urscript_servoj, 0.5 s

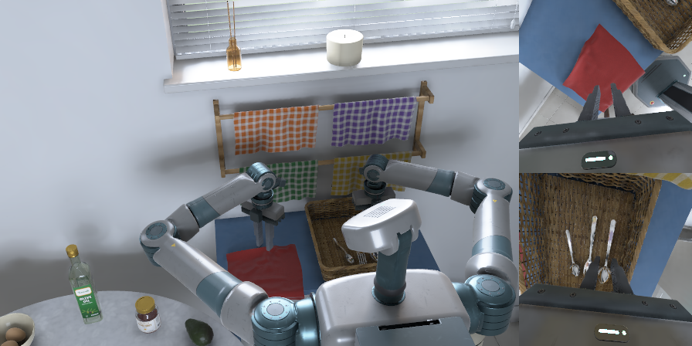R joints 87 30 -87 92 87 -92 60, 650 -142 72, 0 0 -100, 2 -100 0, 27. L joints 86 43 -77 108 91 -101 25, 580 220 133, 0 0 -100, -65 -76 0, 26. Torso joints 609. Base. Camera -752 311 1364, 81 -5 -58, -10 -99 -5
servoj([1.5186, 0.5181, -1.5184, 1.5989, 1.5246, -1.5973, 1.0554]) # right
rq_move(202) # right
servoj([1.5092, 0.7455, -1.3467, 1.8888, 1.5806, -1.7567, 0.4286]) # left
rq_move(203) # left
set_torso([0.609])
set_base([0.000, 0.000, 0.0000])

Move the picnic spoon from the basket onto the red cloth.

servoj([1.5050, 0.5202, -1.5218, 1.5848, 1.5098, -1.5860, 1.0689]) # right
servoj([1.5088, 0.7401, -1.3470, 1.8841, 1.5811, -1.7566, 0.4382]) # left
set_base([0.000, 0.000, 0.0005])
